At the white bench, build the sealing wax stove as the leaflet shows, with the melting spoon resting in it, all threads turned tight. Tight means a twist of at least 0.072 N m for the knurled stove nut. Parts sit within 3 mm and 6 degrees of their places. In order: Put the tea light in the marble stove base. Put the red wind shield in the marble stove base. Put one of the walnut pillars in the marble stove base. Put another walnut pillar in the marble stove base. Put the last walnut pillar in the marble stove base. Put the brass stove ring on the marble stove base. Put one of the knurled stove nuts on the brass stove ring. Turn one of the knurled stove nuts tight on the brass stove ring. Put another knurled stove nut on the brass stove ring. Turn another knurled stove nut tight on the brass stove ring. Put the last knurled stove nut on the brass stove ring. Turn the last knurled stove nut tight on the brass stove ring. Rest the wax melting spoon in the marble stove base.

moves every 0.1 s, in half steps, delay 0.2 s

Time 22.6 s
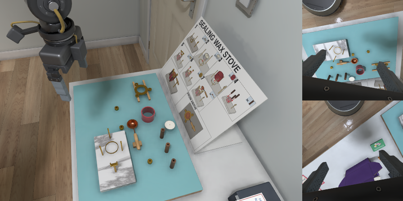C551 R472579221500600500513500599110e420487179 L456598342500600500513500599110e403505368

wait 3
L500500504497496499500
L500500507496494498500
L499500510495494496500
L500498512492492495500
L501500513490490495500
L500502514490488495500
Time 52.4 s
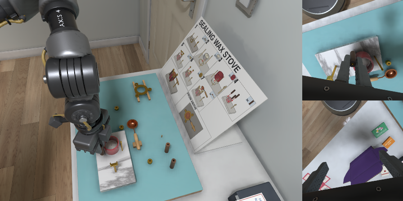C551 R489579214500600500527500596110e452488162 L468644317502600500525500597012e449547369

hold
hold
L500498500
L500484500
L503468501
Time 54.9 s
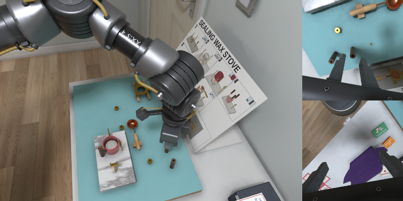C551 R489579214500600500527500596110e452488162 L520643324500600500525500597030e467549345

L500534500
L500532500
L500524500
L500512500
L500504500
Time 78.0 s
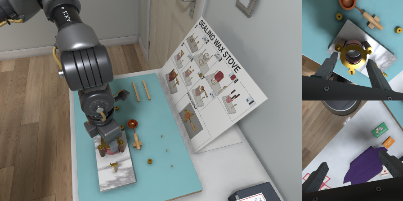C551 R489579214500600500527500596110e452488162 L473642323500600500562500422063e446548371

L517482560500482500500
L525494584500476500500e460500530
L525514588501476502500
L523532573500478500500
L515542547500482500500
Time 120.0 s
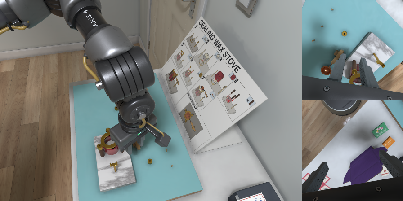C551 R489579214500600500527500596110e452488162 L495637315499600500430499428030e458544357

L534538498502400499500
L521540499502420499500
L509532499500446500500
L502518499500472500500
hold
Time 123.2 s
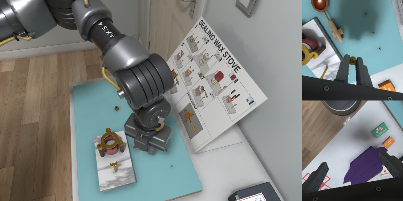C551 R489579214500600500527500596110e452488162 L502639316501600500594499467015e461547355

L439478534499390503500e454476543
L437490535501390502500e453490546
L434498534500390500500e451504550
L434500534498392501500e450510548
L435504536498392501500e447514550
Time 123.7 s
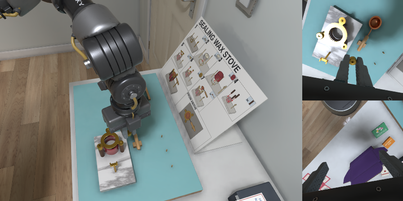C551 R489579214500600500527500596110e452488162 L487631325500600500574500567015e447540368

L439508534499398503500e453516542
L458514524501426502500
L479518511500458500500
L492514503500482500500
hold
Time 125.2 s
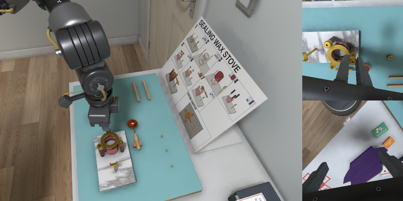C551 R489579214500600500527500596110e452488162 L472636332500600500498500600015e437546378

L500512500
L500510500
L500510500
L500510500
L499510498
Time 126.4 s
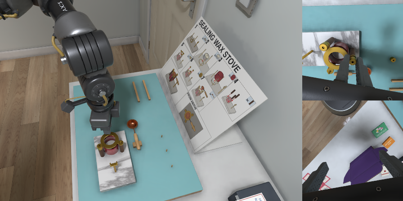C551 R489579214500600500527500596110e452488162 L472641333500600500498500600015e439549377

L499500498500594500500
L499500498500608500500
L500500500500616500500e502498496
L500500500500618500500
L500500500500616500500e502494496
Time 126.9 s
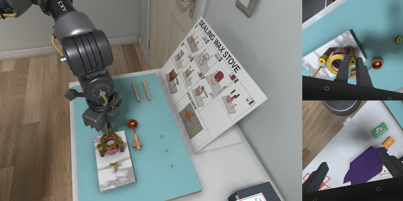C551 R489579214500600500527500596110e452488162 L472641333500600500555500584015e439548377

L500500500500616500500
L500500500500616500500
L500500500500616500500e502494496
L500500500500616500500
L500500500500618500500
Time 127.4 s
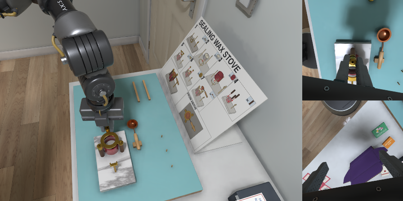C551 R489579214500600500527500596110e452488162 L472641333500600500600500495015e439547377

L500500500500618500500e500496500
L500500500499618498500
L500500500499618498500e499494498
L500500500500616500500
L500500500500618500500
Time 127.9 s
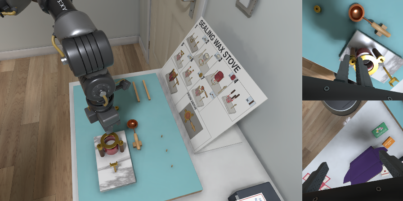C551 R489579214500600500527500596110e452488162 L472641333500600500547500412015e439546376

L500500500499618498500e501492494
L500500500499616498500
L500500500500616500500
L500500500500618500500
L500500500500618500500e502494496
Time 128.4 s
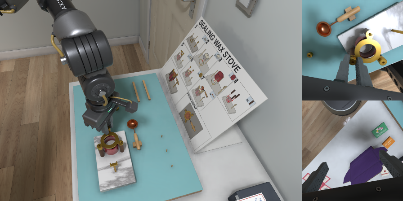C551 R489579214500600500527500596110e452488162 L472641333500600500448500414015e439544376

L501500497500618500500e501506502
L499500498500618500500
L499500498500616500500
L499500498500614500500
L499500498500604500500
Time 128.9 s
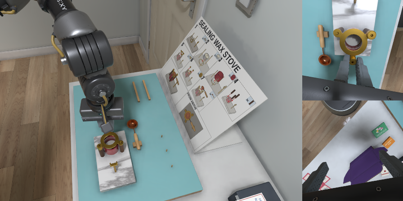C551 R489579214500600500527500596110e452488162 L472641333500600500400500501015e439545376

L499500498500586500500
L499500498498552501500
L499500498498520501500
hold
hold
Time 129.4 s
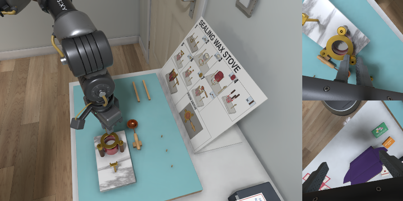C551 R489579214500600500527500596110e452488162 L472641333500600500432500573015e439545376

L499500498500486500510
L499500498500466500507
L499500498500428500500e500498500
L500500500500396500500
L500500500500380500500
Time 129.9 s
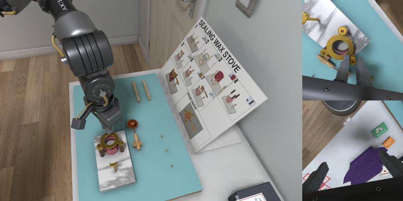C551 R489579214500600500527500596110e452488162 L472641332500600500425500566021e439546376

L500500500500374500500e500506500
L501500502500374500500
L500498500500376500500e498500501
L500500500500374500500
L500500500500374500500
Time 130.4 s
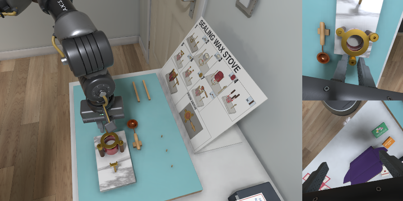C551 R489579214500600500527500596110e452488162 L472641333500600500404500471022e439546377

L498500501500374500500e498502501
L500500500500376500500
L499500498500374500500
L499500498501374502500
L500498500501374502500e503504498
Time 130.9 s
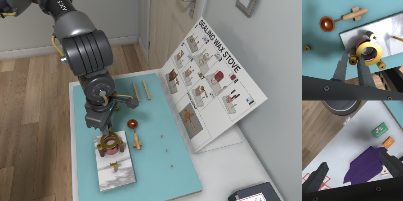C551 R489579214500600500527500596110e452488162 L472641333500600500483500401022e439547377

L500500500500374500500
L500500500500374500500e498500501
L500500500500374500500
L500498500500374500500
L499500498500374500500e500502500
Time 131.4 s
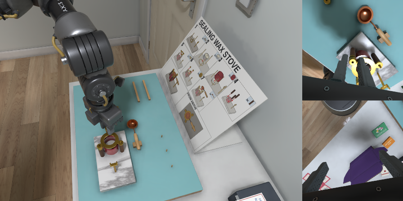C551 R489579214500600500527500596110e452488162 L472641333500600500587500451022e439549377

L500500500501374502500
L500500500500374500500
L500500500500374500500
L500500500500376500500e500500500
L500500500500374500500
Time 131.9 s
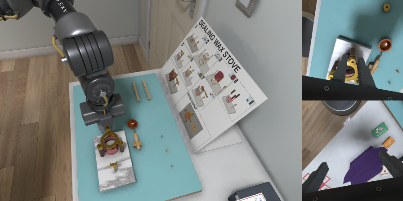C551 R489579214500600500527500596110e452488162 L472641333500600500582500557022e438550378

L499500498500378500500
L499500498500390500500
L500500500500414500486e500500500
L500498500500478500500
L500498500500546500500
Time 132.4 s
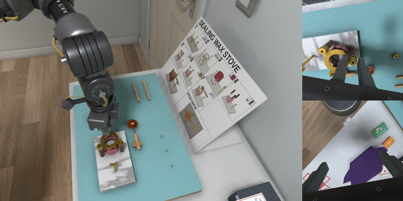C551 R489579214500600500527500596110e452488162 L472641332500600500501500600022e439551378

L500500500498592501500
L500500500500612500500e500494500
L500500500500622500500
L500500500500624500500
L500500500500622500500e501494497
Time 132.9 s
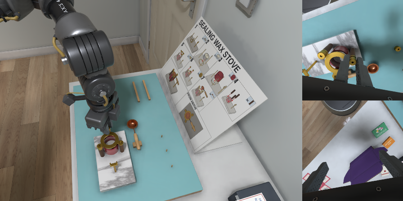C551 R489579214500600500527500596110e452488162 L472641333500600500537500593015e438551378

L500500500500622500500
L500500500500622500500
L500500500500622500500e500494500
L500500500500622500500
L500500500500624500500
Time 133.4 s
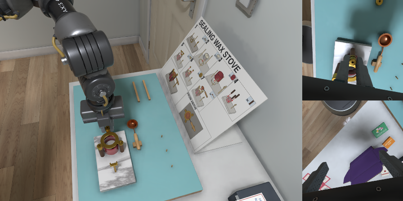C551 R489579214500600500527500596110e452488162 L472641333500600500599500510015e439550378

L500500500500622500500e500494500
L500500500500622500500
L500500500500622500500
L500500500500622500500e498494501
L500500500500622500500
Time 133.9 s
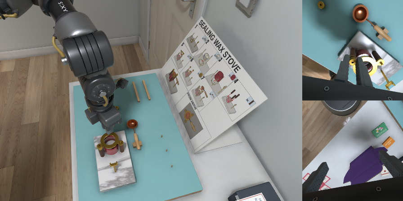C551 R489579214500600500527500596110e452488162 L472641333500600500556500417015e439548377

L500500500500622500500
L500500500500622500500e500494500
L500500500500622500500
L500500500500622500500
L500500500500622500500e498494501
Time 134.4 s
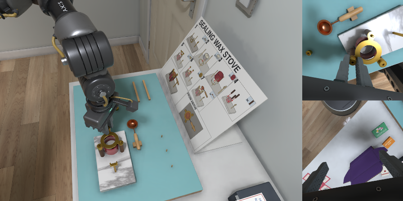C551 R489579214500600500527500596110e452488162 L472641333500600500453500412015e439547377

L500500500500622500500
L500500500500622500500
L500500500500622500500e498494501
L500500500500620500500
L500500500500608500500
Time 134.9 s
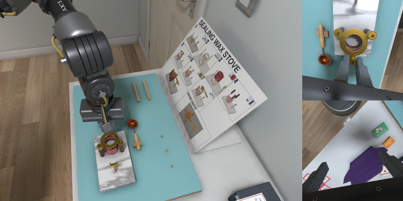C551 R489579214500600500527500596110e452488162 L472641333500600500400500500015e439546376

L500500500500590500500
L500500500500554500500e501492497
hold
hold
hold
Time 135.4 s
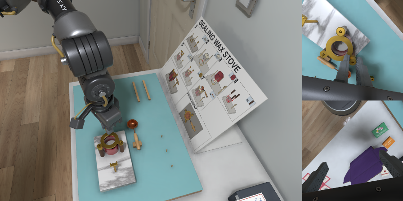C551 R489579214500600500527500596110e452488162 L472641333500600500433500574015e439545376

L500500500500486500510
L500500500500468500507
L500500500500434500500
L499500498500404500500
L499500498500386500500e499502503
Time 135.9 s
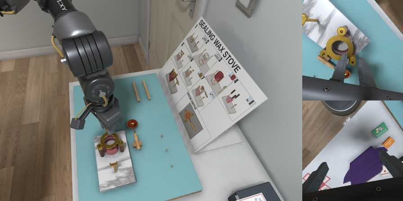C551 R489579214500600500527500596110e452488162 L472641333500600500427500568025e439545376

L500498500500382500500
L500498500500384500500
L500500500500384500500
L500500500500384500500e500500500
L500500500500382500500
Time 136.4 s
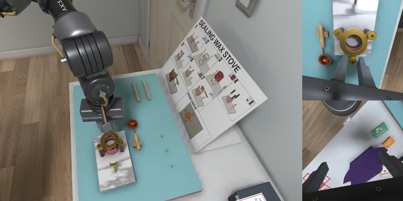C551 R489579214500600500527500596110e452488162 L472641333500600500402500480022e439546376

L499500498500384500500
L499500498500384500500
L500500500500382500500e500502500
L500500500500384500500
L500500500500384500500
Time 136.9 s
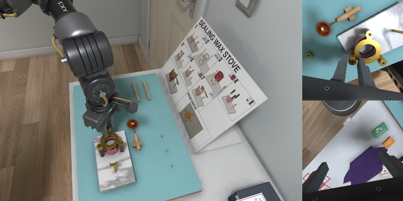C551 R489579214500600500527500596110e452488162 L472641332500600500467500406022e439548377

L500498500500384500500e498502501
L500500500500384500500
L500500500500384500500
L498500501500384500500e500502500
L500500500500384500500
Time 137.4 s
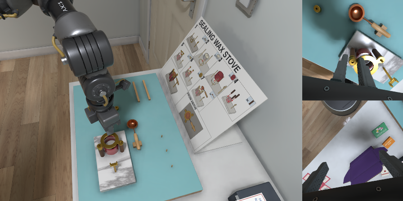C551 R489579214500600500527500596110e452488162 L472641333500600500565500424022e439548377

L499500498500382500500
L499500498501384502500
L500498500500384500500e502500496
L500500500500384500500
L500500500500382500500
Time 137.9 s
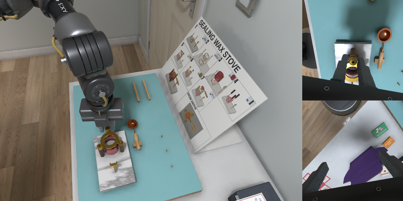C551 R489579214500600500527500596110e452488162 L472641332500600500597500526022e439550378

L500500500500382500500
L500500500500382500500e498500504
L500500500500386500500
L500498500500396500500
L499500498498420501486
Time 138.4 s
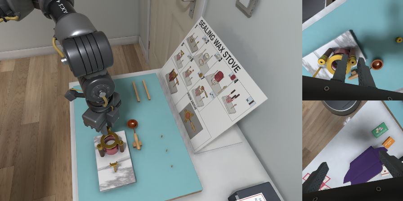C551 R489579214500600500527500596110e452488162 L472641333500600500536500593022e439551378

L500500500500482500500
L500500500500548500500e502492496
L500500500500594500500
L500500500500612500500
L500500500500620500500
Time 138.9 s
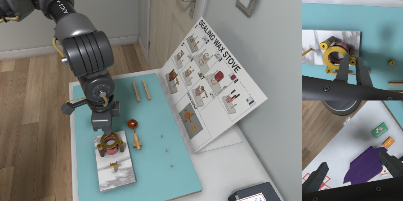C551 R489579214500600500527500596110e452488162 L472641333500600500499500600015e439551378

L500500500500622500500e500494500
L500500500500622500500
L499500498500620500500
L499500498500622500500e500496500
L499500498500622500500
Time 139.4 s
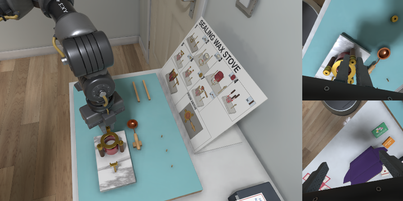C551 R489579214500600500527500596110e452488162 L472641333500600500591500541015e439550378

L499500498500624500500e502494496
L499500498500622500500
L499500498500622500500e498492501
L499500498500620500500
L499500498500622500500
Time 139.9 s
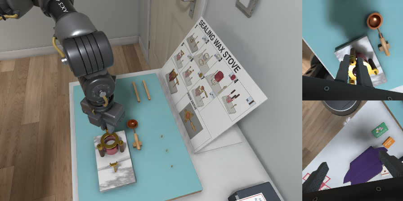C551 R489579214500600500527500596110e452488162 L472641333500600500579500439015e439549377

L499500498500622500500e500494500
L499500498500624500500
L499500498500622500500
L499500498500622500500e498494501
L499500498500622500500
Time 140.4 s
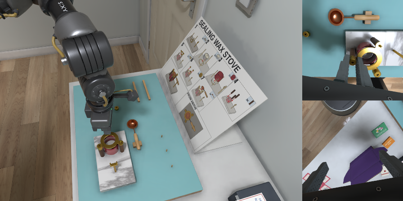C551 R489579214500600500527500596110e452488162 L472641333500600500494500400015e439548377

L500500500500620500500
L500500500500622500500e501494497
L500500500500622500500
L500500500500622500500
L500500500500622500500e500496500
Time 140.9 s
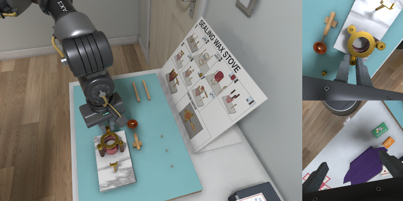C551 R489579214500600500527500596110e452488162 L472641333500600500409500458015e439547377

L500500500500620500500
L500500500500608500500
L500500500500590500500e502496496
L500500500500552500500
L500500500500520500500
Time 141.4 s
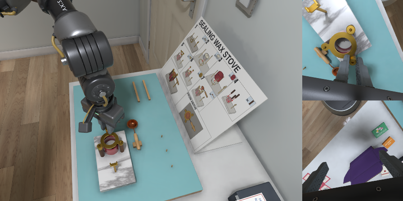C551 R489579214500600500527500596110e452488162 L472641333500600500419500558015e439546376

hold
hold
L500500500500486500510
L500500500500466500507
L500500500500434500500
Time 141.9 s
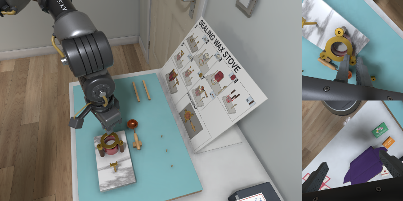C551 R489579214500600500527500596110e452488162 L472641333500600500434500575015e439545376

L500500500500404500500e500500500
L500500500500388500500
L500498500500382500500
L499500498500382500500
L499500498500382500500e500502500
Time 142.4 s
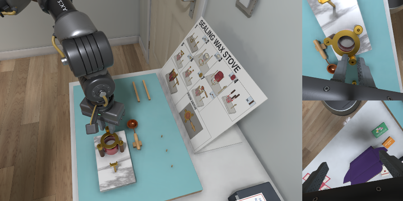C551 R489579214500600500527500596110e452488162 L472641333500600500402500522022e439546376

L500500500500384500500
L500498500500384500500
L500500500500384500500e500502500
L500500500500382500500
L500500500500382500500
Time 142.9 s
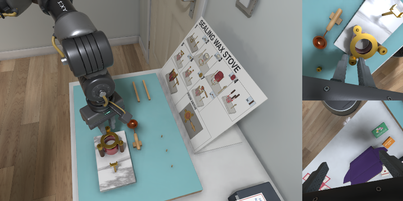C551 R489579214500600500527500596110e452488162 L472641333500600500431500427022e439547377

L497500499500384500500
L500500500500384500500e502500499
L500500500500384500500
L500500500500382500500
L499500498500382500500
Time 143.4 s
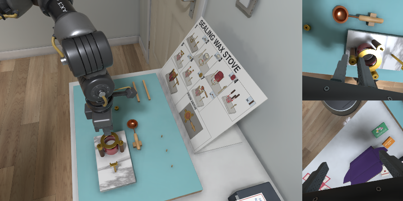C551 R489579214500600500527500596110e452488162 L472641333500600500528500404022e439548377

L500500500500382500500e500502500
L500500500500384500500
L500498500500384500500
L500498500498384501500e498504501
L500500500498384501500
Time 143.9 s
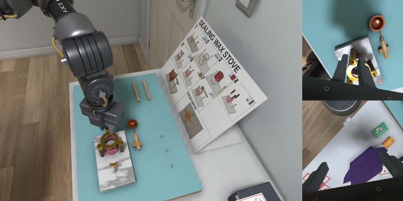C551 R489579214500600500527500596110e452488162 L472641333500600500599500486022e439550378

L500500500500382500500
L500500500501382502500e503502498
L500500500501384502500
L499500498500384500500
L499500498500386500500e500502500
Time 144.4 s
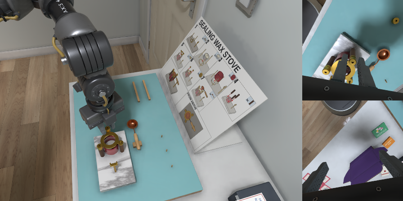C551 R489579214500600500527500596110e452488162 L472641333500600500570500571022e439551378

L500500500500396500500
L500498500500420500486
L500500500500482500500
L500500500500548500500
L500500500500592500500e500494500
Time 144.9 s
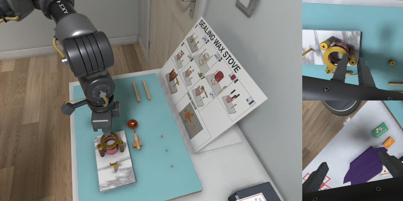C551 R489579214500600500527500596110e452488162 L472641332500600500484500599020e439551378

L500500500500614500500
L500500500500622500500e498492501
L500500500500622500500
L500500500500622500500
L499500498500622500500e500494500
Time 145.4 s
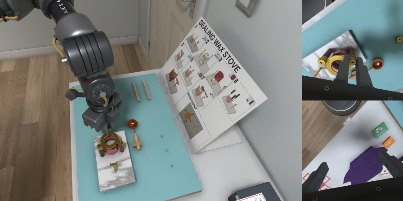C551 R489579214500600500527500596110e452488162 L472641333500600500557500582015e439550378

L499500498500622500500
L499500498500622500500
L499500498500622500500e502494496
L499500498500622500500
L499500498500624500500
